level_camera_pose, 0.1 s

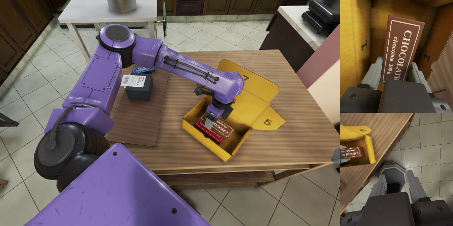R 336 281 76, 13 98 16, 77 0 -64, 46. L 176 551 331, -1 100 0, -68 0 -74, 57. Base. Head 40 56. Camera 1452, 0 83 56, 100 0 0
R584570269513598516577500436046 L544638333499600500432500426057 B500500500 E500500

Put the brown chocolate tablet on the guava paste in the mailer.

L544647333500600500432500427052
